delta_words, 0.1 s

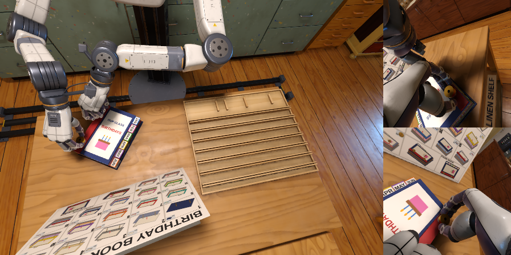R -331 586 198, 0 100 0, -5 0 -100, 18, tips 15 31 124, 24 63 125, 6 64 125, -10 43 56, -22 42 51. L -288 586 311, 0 100 0, 65 0 76, 31, tips 15 -24 124, 24 -69 125, 7 -70 125, -10 -40 66, -22 -40 59. Base. Camera 656, 7 92 40, 100 -8 0

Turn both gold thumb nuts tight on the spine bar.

R up 1 near 1 ccw 1 close 15t500508498i500496499m500496498r500499500l500500500 L left 1 near 1 tipaway 0 close 10t500496500i500503500m500503500r500500500l500500500 B500500500
